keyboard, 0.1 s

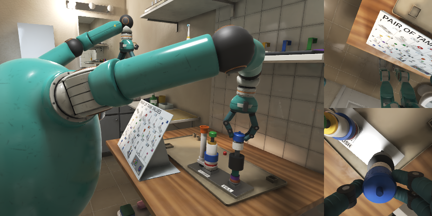R 282 245 707, -4 100 8, 97 6 -24, 31, tips 0 -24 145, 12 24 146, -12 24 146. L -186 21 1119, 0 100 0, 76 0 -66, 126, tips 0 75 145, 12 -74 147, -12 -74 147. Base. Camera 463, 0 21 98, 100 -1 0

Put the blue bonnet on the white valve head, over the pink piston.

R> d1 r1 e13 j1 x15
